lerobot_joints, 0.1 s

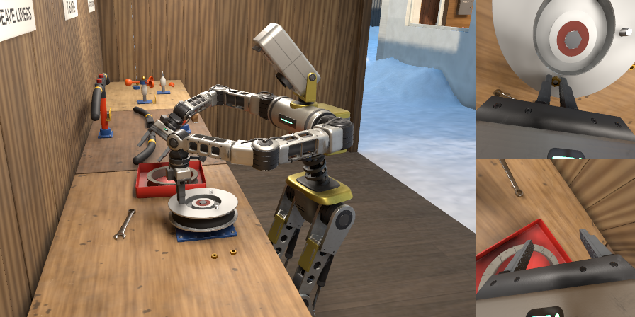R joints 95 73 -97 111 -120 51 -5, 541 -330 170, 71 5 -71, 58 -61 54, 90. L joints 85 6 -82 57 -98 94 43, 547 28 110, 0 0 -100, 12 99 0, 16. Torso joints 421. Base. Camera 1026 1362 753, -44 -84 -33, -89 46 0
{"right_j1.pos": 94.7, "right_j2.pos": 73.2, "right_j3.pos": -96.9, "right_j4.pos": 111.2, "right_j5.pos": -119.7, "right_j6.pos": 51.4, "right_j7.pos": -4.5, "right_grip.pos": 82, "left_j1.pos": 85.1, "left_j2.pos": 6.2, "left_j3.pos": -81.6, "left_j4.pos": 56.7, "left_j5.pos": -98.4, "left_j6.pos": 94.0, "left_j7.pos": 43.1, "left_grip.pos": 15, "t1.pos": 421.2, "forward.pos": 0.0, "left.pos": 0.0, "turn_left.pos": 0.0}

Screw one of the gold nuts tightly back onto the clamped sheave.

{"right_j1.pos": 94.7, "right_j2.pos": 73.2, "right_j3.pos": -96.9, "right_j4.pos": 111.2, "right_j5.pos": -119.7, "right_j6.pos": 51.4, "right_j7.pos": -4.6, "right_grip.pos": 82, "left_j1.pos": 85.5, "left_j2.pos": 6.3, "left_j3.pos": -82.7, "left_j4.pos": 56.7, "left_j5.pos": -97.5, "left_j6.pos": 93.4, "left_j7.pos": 15.5, "left_grip.pos": 7, "t1.pos": 421.1, "forward.pos": -0.1, "left.pos": 0.0, "turn_left.pos": 0.0}
